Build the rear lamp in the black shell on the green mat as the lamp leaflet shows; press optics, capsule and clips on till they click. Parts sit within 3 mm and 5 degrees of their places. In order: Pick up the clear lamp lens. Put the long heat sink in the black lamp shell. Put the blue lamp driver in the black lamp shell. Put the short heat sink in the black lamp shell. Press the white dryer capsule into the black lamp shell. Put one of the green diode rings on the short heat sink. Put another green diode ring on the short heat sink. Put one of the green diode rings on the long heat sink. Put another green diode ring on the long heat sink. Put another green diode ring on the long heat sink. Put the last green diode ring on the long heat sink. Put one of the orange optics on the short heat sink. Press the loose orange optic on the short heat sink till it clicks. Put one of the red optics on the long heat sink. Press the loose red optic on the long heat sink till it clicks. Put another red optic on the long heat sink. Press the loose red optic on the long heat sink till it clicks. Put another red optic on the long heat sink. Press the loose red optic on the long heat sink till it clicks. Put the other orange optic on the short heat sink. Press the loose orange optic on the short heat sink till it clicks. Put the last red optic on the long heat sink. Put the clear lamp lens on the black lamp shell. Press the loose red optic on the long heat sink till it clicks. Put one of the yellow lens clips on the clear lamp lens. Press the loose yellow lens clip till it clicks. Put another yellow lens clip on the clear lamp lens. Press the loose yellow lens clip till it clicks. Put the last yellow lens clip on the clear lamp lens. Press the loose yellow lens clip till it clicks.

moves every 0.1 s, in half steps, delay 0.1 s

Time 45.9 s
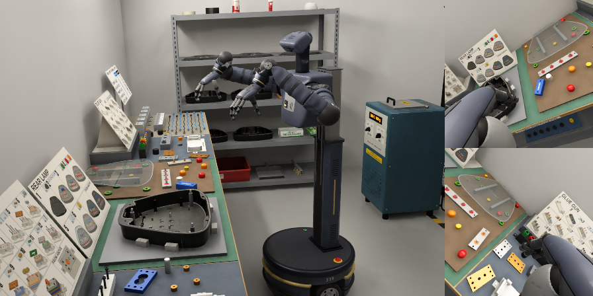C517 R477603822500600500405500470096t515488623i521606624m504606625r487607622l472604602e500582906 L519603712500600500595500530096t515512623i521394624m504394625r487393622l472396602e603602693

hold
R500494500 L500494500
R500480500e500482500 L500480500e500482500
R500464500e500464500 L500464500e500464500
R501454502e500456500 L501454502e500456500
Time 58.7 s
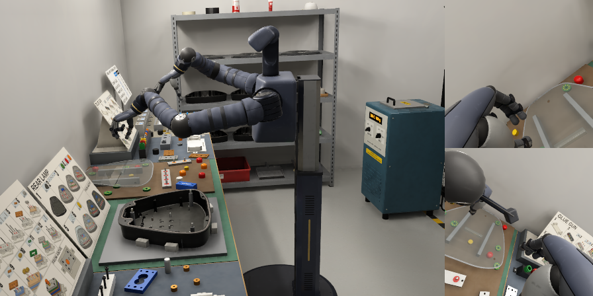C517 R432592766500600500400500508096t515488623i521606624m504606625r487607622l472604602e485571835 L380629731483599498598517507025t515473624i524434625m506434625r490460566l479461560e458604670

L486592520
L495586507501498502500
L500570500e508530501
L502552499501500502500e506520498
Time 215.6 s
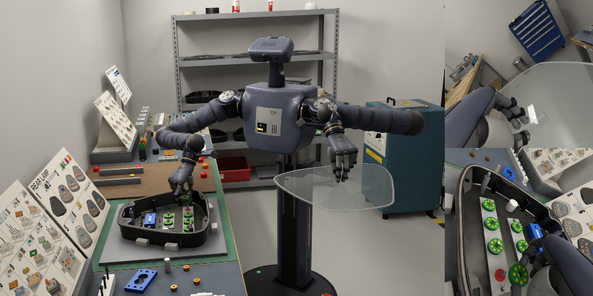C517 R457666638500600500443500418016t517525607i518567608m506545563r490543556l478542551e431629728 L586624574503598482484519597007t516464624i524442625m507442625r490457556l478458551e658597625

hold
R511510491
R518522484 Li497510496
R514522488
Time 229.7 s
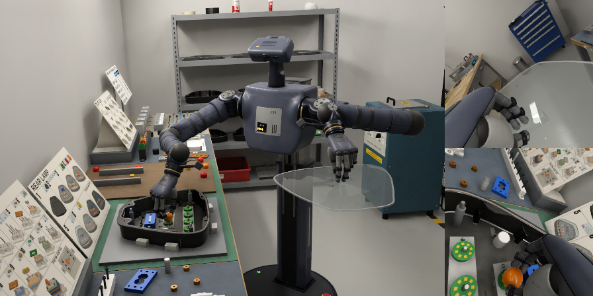C517 R445667607500600500443500418024t516526624i524565625m506564625r490543556l478542551e438625706 L586624574503598482484519597007t515464624i524442625m505442626r490457556l478458551e658596625

R500512500
R498508501
R500504503
hold
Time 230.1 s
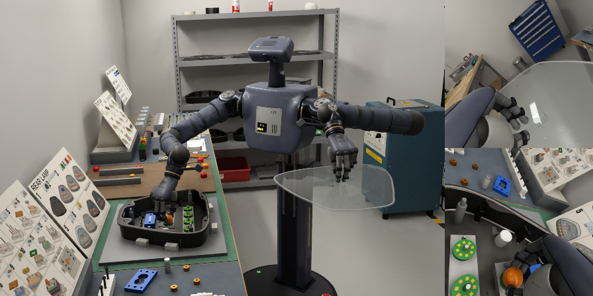C517 R445668607500600500443500418024t516526624i524565625m506564625r490543556l478542551e439626706 L586624574503598482484519597007t515464624i524442625m505442626r490457556l478458551e658596625

Rt500516496m500492497
hold
Rt500513497i499494498m500494498
Rt500504499i500498499m500498499
Rt500499500i500501500m500501500
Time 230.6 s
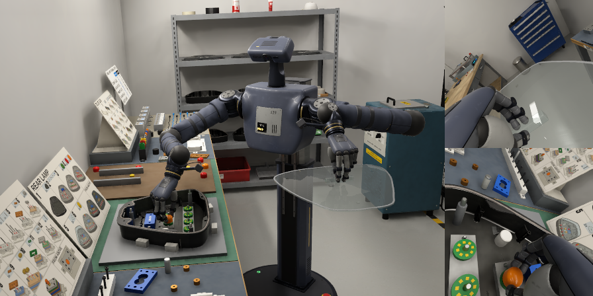C517 R445668607500600500443500418025t515525624i524566625m506565625r490543556l478542551e439626706 L586624574503598482484519597007t515464624i524442625m505442626r490457556l478458551e658596625

Rt500498500i500502500m500502500
Rt500497500i500503500m500503500
Rt500497500i500504500m500503500
R498500501
Rt500499500m500504500r500500503l501498503
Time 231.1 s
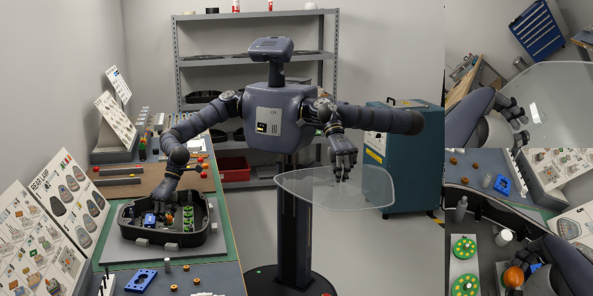C517 R445669607500600500443500418033t515522624i524570625m506568625r490543556l478542551e439626706 L586624574503598482484519597007t515464624i524442625m505442626r490457556l478458551e658596625

R500496500r500499504l500499503
R501482502r500498507l500498505
R500466500r500499504l500499503
R492468491r500501503
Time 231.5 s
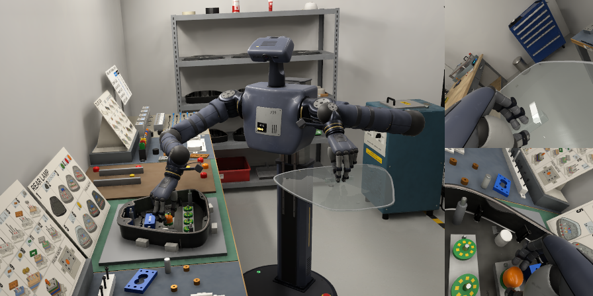C517 R445667607500600500443500418035t515522624i524571625m506572625r490541562l478540556e438624706 L586624574503598482484519597007t515464624i524442625m505442626r490457556l478458551e658596625

R486480481r500500502l501500502
R485494476r500500502e507486481
R484502479
R490516488r500499501l500500502
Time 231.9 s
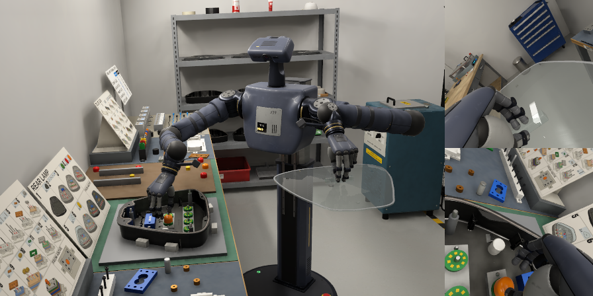C517 R442663603500600500443500418035t515522624i524571625m506572625r490541564l479540558e440622702 L586624574503598482484519597007t515464624i524442625m505442626r490457556l478458551e658596625

R497526497r500499501
R500532503
R498540504t501502501r500500501
R497540503
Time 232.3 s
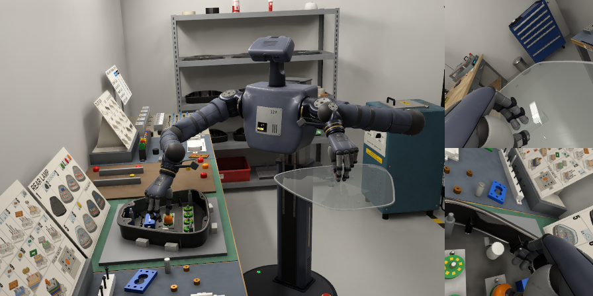C517 R441664602500600499443500418035t514522624i524571625m506572625r490540566l478539560e441623702 L586624575503598481484519597007t515464624i524442625m505442626r490457556l478458551e658596625

R497536503t502501501
R496520501
R497502503t503500501
R504494510
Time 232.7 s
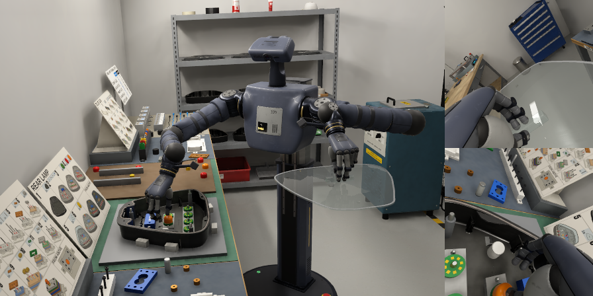C517 R441664602501600501443501418034t514522624i524571625m506572625r490540566l478540560e440622702 L586624574503598481484519597007t515464624i524442625m505442626r490457556l478458551e658596625

R511490519
R518494527
R518504527t499500500
R510520518
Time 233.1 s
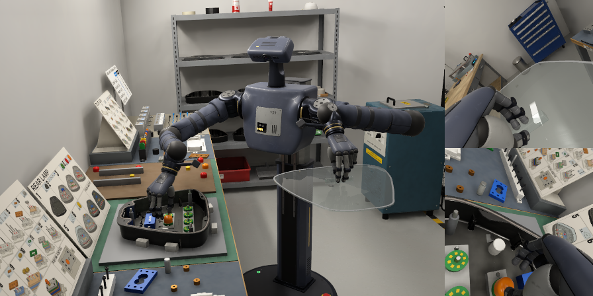C517 R444664607500600500443500418034t516522625i524571625m506572625r490540566l478540560e438624705 L586624574503598482484519597007t515464624i524442625m505442626r490457556l478458551e658596625

R502530506
R498526501e500504503
R500514500
Lt501481493i498511496
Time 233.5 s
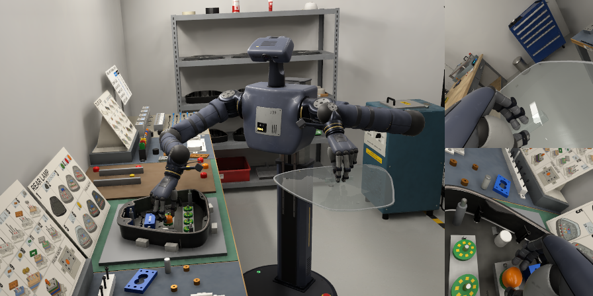C517 R445669607500600500443500418034t515523625i524571625m506572625r490540566l478540560e438625706 L586624574503598482484519597007t515464624i524442625m505442626r490457556l478458551e658596625

R501502502
hold
hold
Rt500505500i499496500m500496500
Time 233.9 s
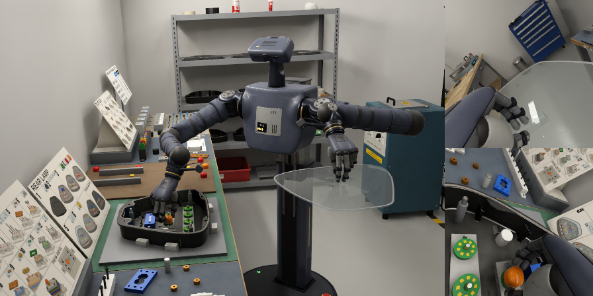C517 R445669607500600500443500418034t515523625i524571625m506572625r490540566l478540560e439625706 L586624574503598482484519597007t515465624i524443625m505442626r490457556l478458551e658596625

Rt500506500i499495500m500495500
Rt500506500i500495500m500495500
Rt500500499i501500500m500495500
Rt500505499i500498500m500499500
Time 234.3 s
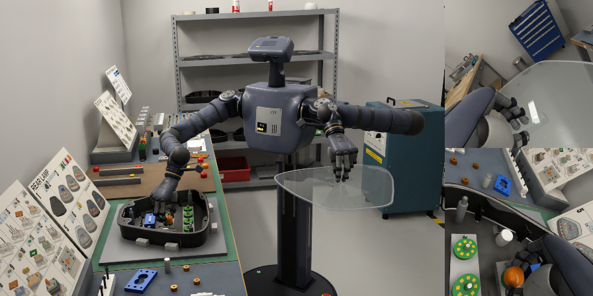C517 R445669607500600500443500418026t515526625i524567626m506567626r490540566l478540560e439625706 L586624574503598482484519597007t515465624i524443625m505442626r490457556l478458551e658596625

Rt501513497i499494499m500496498r500500498l501500498
Rt501518495i499492498m500494497r500500497
Ri499493498r500500497l501500497
R498498501i499492498m500493498r500500497
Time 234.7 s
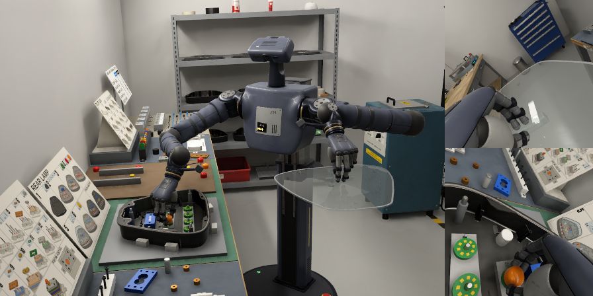C517 R445669607500600500443500418023t515528624i524566625m506566625r490540563l479540557e439625706 L586624574503598482484519597007t515465624i524443625m505442626r490457556l478458551e658596625

R498494501t502516496r500500497l501500498
R498490501r500500497l500500498
Rr500500497l500500498
Rt502518495m500493497l500500498
Rt502520494i498492498m500492497r500501497l500501498
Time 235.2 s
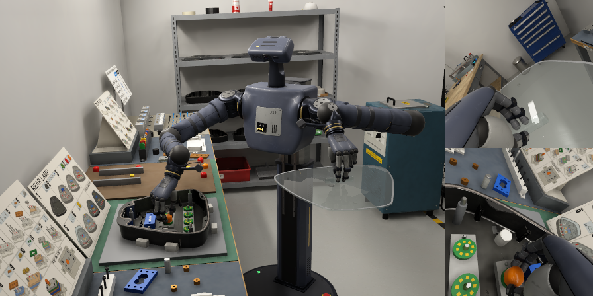C517 R445668607500600500443500418024t515527625i524566625m506566625r490540559l479540554e438625706 L586624574503598482484519597007t515465624i524443625m505442626r490457556l478458551e658596625

Rt502522493i498491497m500491496l500501498
Rt502518495i499493498m500493497
R500500500t501506499i500498500m500498500r500499501l500499500
Rt500499500i500501500m500501500l500499501 Lt503481493i497510496m500510495
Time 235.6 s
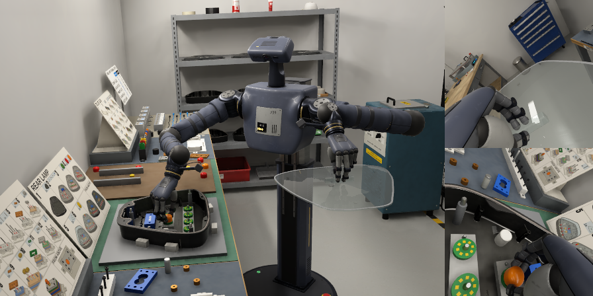C517 R445668607500600500443500418023t515527625i524566625m506566625r490541557l478541552e438625706 L586624574503598482484519597007t515465624i524443625m505442626r490457556l478458551e658596625

Rt500498500i500502500m500502500
R500500500t500497500i500503500m500503500
Rt500497500i500504500m500504500
R500496503t500494500i500506500m500506500r500500503l500500503
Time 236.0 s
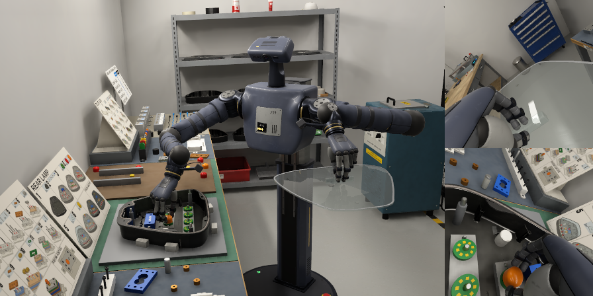C517 R445668607500600500443500418030t515524625i524569626m506569625r490540559l478540553e438625706 L586624574503598482484519597007t515465624i523443625m505443626r490457556l478458551e658596625

R498476507r500500504
R495454515t500497500r500499503l501500503
R487444540r500500502l500500503
R478446567r500500502l500500502
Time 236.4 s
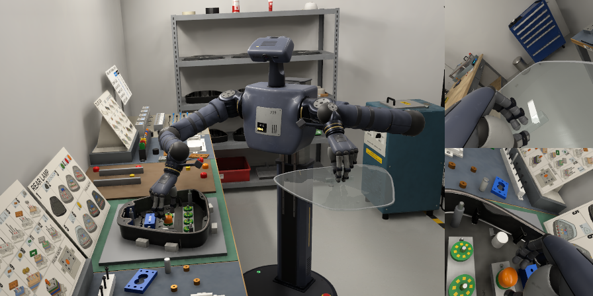C517 R444662609500600500443500418040t515519625i524574626m507574625r490539562l478540557e436622709 L586624574503598482484519597007t515465624i523443625m505443626r490457556l478458551e658596625

R468462588500502500500r500500502l500500502
R463480601500504500500r500500502e462488594
R463496607502506499500e467490603
R463500607502508499500r500501501e474490604
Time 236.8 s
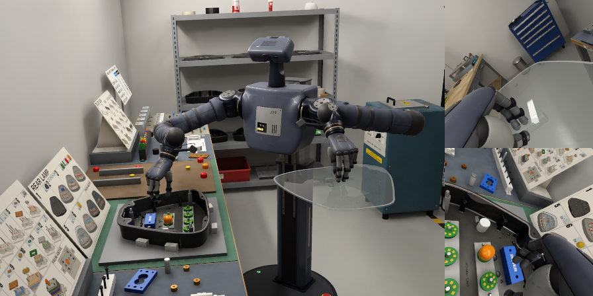C517 R437655628499600499441499419040t515519625i524574626m507574625r490539565l478539559e428620728 L586624574503598482484519597007t515465624i523443625m505443626r490457556l478458551e658596625

R464500608502510499500r500501501
R461500608502510499500
R461500608502508499500
R461500608500508500500
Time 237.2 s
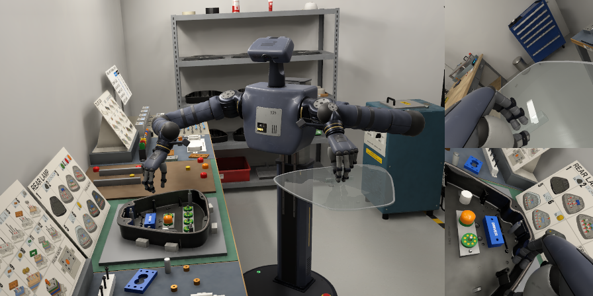C517 R429655651500600500436500423040t515519625i524574626m507574625r490540566l478540559e425617752 L586624574503598482484519597007t515465624i523443625m505443626r490457556l478458551e658596625

R463500607500508500500
R463502607502508499500
R463504607502508499500
R463504607500510500500
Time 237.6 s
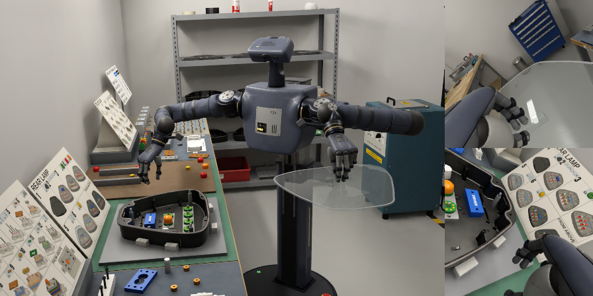C517 R420655674500600500431500427040t515519625i524574626m507574625r490540566l478540559e429608776 L586624574503598482484519597007t515465624i523443625m505443626r490457556l478458551e658596625

R463506607500510500500
R463506607500508500500
R463506607500508500500 Lt501480493
R461506608502508499500
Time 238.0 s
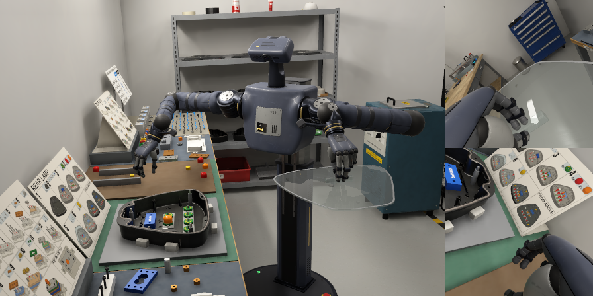C517 R412657697500600500427500432040t515519625i524574626m507574625r490540566l478540559e439594796 L586624574503598482484519597007t515465624i523443625m505443626r490457556l478458551e658596625

R463506607502508499500e561440564
R463506607500510500500
R463506607500510500500
R461508608500508500500
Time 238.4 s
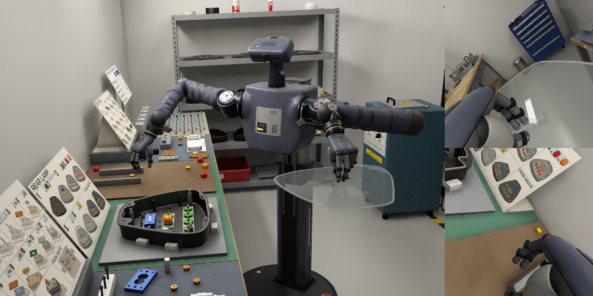C517 R404658720500600500422500437040t515519625i524574626m507574625r490540566l478540559e452582808 L586624574503598482484519597007t515465624i523443625m505443626r490457556l478458551e658596625

R461508608500508500500
R463506607500508500500
R463506607500506500500e536470514
R461506605e530482513
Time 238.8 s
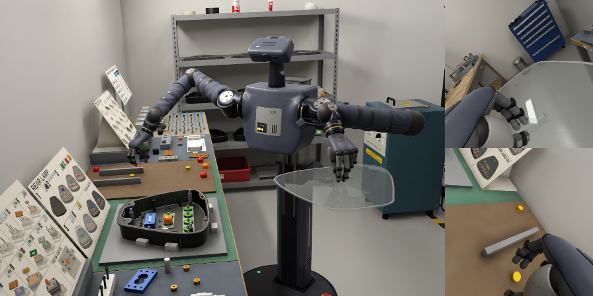C517 R395660746500600500419500442040t515519625i524574626m507574625r490540566l478540559e461573812 L586624574503598482484519597007t515465624i523443625m505443626r490457556l478458551e658596625

R463506598e524500516
R468506588e523518520
R475504569
R484504551
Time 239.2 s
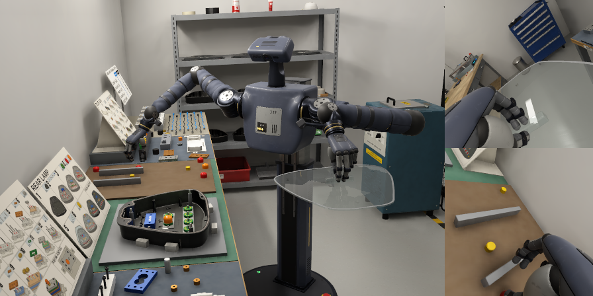C517 R388661763500600499418500442040t515519625i524574626m507574625r490540566l478540559e467576816 L586624574503598482484519597007t515465624i523443625m505443626r490457556l478458551e658596625

R492502528
hold
hold
hold
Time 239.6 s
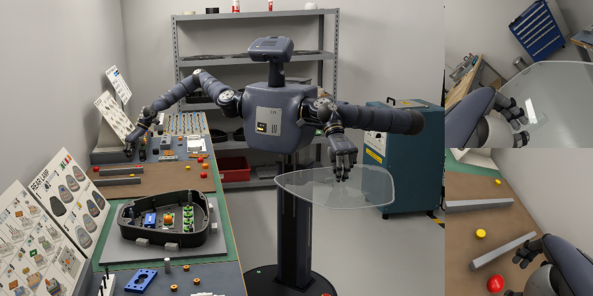C517 R387661768500600500418500442040t515519625i524574626m507574625r490540566l478540559e468577817 L586624574503598482484519597007t515465624i523443625m505443626r490457556l478458551e658596625

R504520499
R509540498
R509552498
R504552499
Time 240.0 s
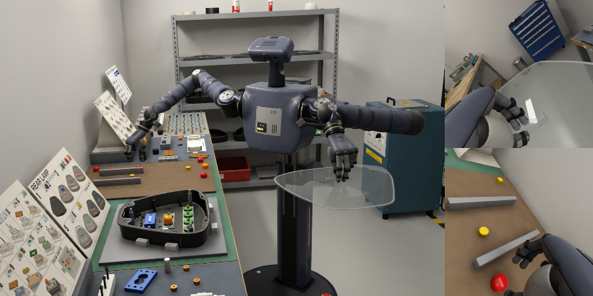C517 R388666768500600500418500442040t515519625i524574626m507574625r490540566l478540559e465578816 L586624574503598482484519597007t515465624i523443625m505443626r490457556l478458551e658596625

R502544499
R500532500
R501516502
hold
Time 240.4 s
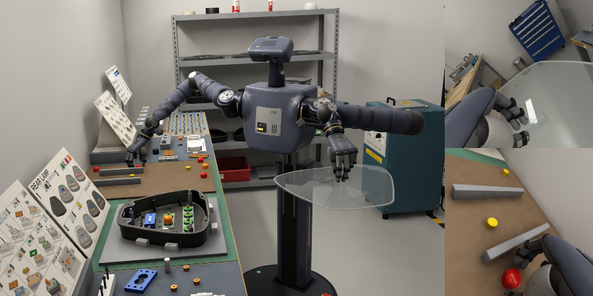C517 R388675767500600500418500442040t515519625i524574626m507574625r490540566l478540559e462580815 L586624574503598482484519597007t515465624i523443625m505443626r490457556l478458551e658596625

R501500502
hold
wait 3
R500502500
hold
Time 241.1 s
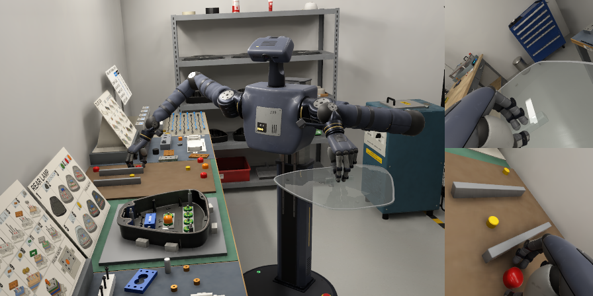C517 R388675767500600500418500442040t515519625i524574626m507574625r490540566l478540559e462580815 L586624574503598482484519597007t515465624i523443625m505443626r490457556l478458551e658596625

hold
hold
Rt500506500i499494500m500495500
hold
Rt500506500i500494500m500495500
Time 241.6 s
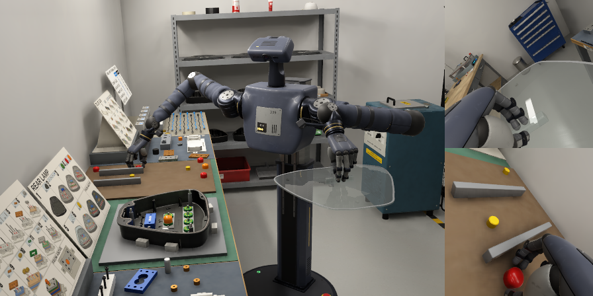C517 R388675767500600500418500442032t515523625i523570626m507570625r490540566l478540559e462580815 L586624574503598482484519597007t515465624i523443625m505443626r490457556l478458551e658596625

Rt500506500i500494500m500495500
Rt500505500i500494500m500495500
Rt500501500i500499500m500495500
Rt501506498i500497499m500498499
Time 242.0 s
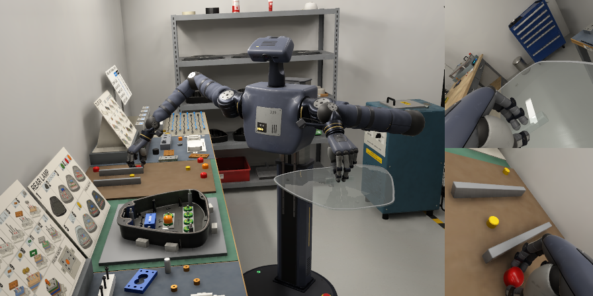C517 R388675767500600500418500442026t515525625i524566626m507566626r490540566l478540559e462580815 L586624574503598482484519597007t515465624i523443625m505443626r490457556l478458551e658596625

Rt501513496i499494498m500496498r500500498l501500499
Rt502520494i499491497m499494497r500500497l501500497
Rm499492497
R500488500i498490497r500500497l501500498
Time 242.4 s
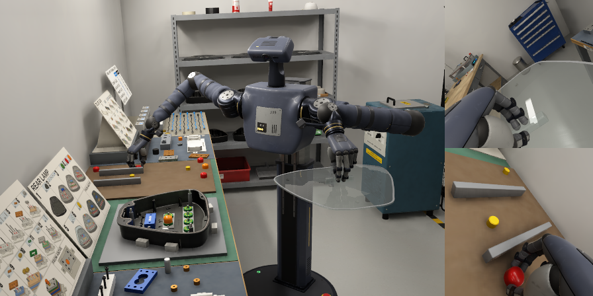C517 R388675767500600500418500442023t515528624i524566625m506566625r490540563l479540557e462580815 L586624574503598482484519597007t515465624i523443625m505443626r490457556l478458551e658596625

R501466502r500500497l500500498
R503444497l500500498
R505428490r500500497l500500498
R513426470
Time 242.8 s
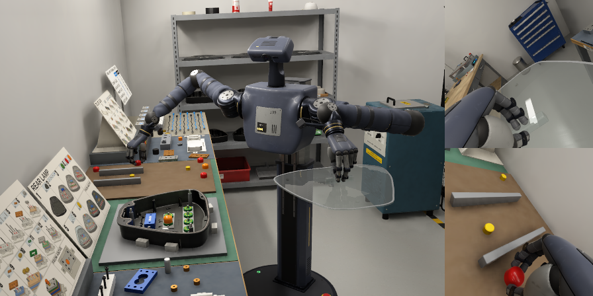C517 R389665766500600500418500442023t515527624i523566625m506566625r491540560l479540554e466576816 L586624574503598482484519597007t515465624i523443625m505443626r490457556l478458551e658596625

R524436442r500501497l500501498
R534456420
R538476409e483468478
R541490404r499501499l500501499e474496483
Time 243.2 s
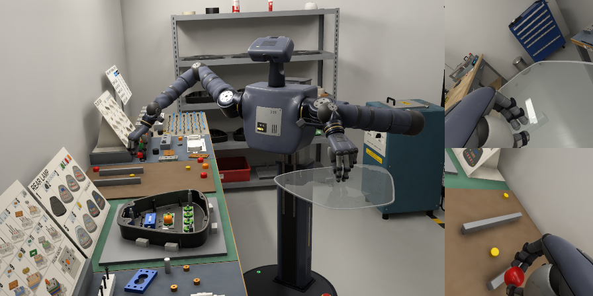C517 R395654751500600500419500442023t515527624i523566625m506566625r491541557l479541552e466567813 L586624574503598482484519597007t515465624i523443625m505443626r490457556l478458551e658596625

R542498402
R541500404
R540500402r500501499l500501499
R541500401
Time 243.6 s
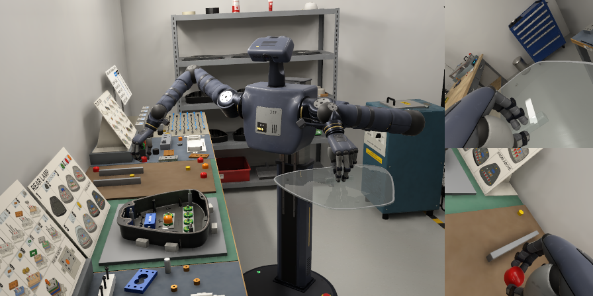C517 R406654727500600500418500442023t515527624i523566625m506566625r490542556l478542551e458573810 L586624574503598482484519597007t515465624i523443625m505443626r490457556l478458551e658596625

R541500401
R541500401
R542500402
R542500402
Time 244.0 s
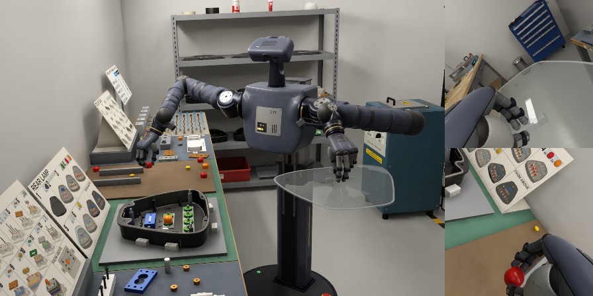C517 R414654708500600500418500442023t515527624i523566625m506566625r490542556l478542551e444587801 L586624574503598482484519597007t515465624i523443625m505443626r490457556l478458551e658596625

R541500404
R542500402
R542500402
R542500402
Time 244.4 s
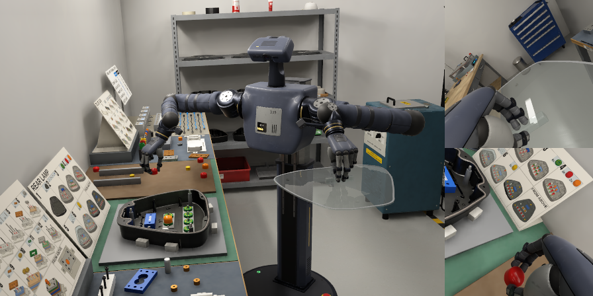C517 R423654687500600500418500442023t515527624i523566625m506566625r490542556l478542551e431607782 L586624574503598482484519597007t515465624i523443625m505443626r490457556l478458551e658596625

R542500402e467568380
R544500401
R541500401
R542500402 Lt502479492i499509497m500509496
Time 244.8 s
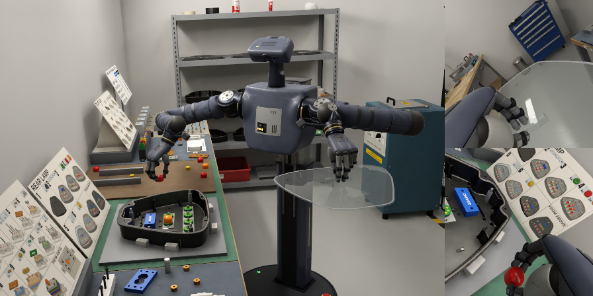C517 R432654665500600500418500442023t515527624i523566625m506566625r490542556l478542551e426620755 L586624574503598482484519597007t515465624i523443625m505443626r490457556l478458551e658596625

R542500402
R542500402
R542498402
R542500402e526504393
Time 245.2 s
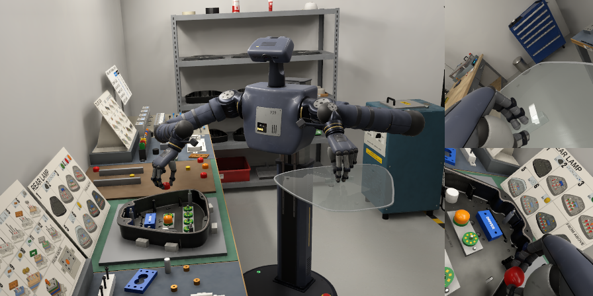C517 R441654644500600500418500442023t515527624i523566625m506566625r490542556l478542551e429626730 L586624574503598482484519597007t515464624i524442626m506442626r490457556l478458551e658596625

R542500402e532498396
R542498402e537496402
R542498402t501517495r500501500
R541500404
